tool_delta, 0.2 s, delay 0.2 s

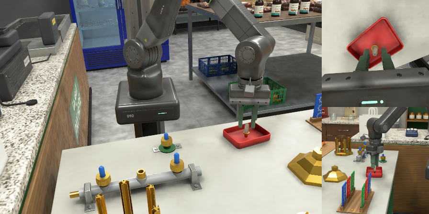R 237 442 762, 0 100 0, -98 0 21, 26. Camera 495, -3 44 90, 100 6 0

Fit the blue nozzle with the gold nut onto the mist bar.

R520556464500500500500
